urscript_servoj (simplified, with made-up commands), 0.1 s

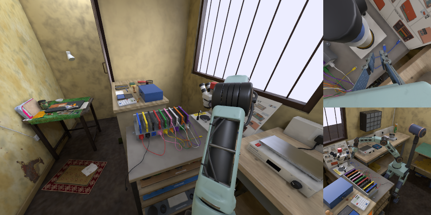R joints 41 38 -18 64 14 64 -32, 461 -511 965, 19 -19 -96, -45 -89 9, 20. Torso joints 227. Base. Camera 6 107 1391, 83 -27 -48, -31 -95 0
servoj([0.7075, 0.6626, -0.3076, 1.1199, 0.2466, 1.1193, -0.5501])
rq_move(218)
set_torso([0.227])
set_base([0.000, 0.000, 0.0000])

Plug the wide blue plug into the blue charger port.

servoj([0.8192, 0.7435, -0.2718, 1.0698, 0.3425, 1.0786, -0.5841])
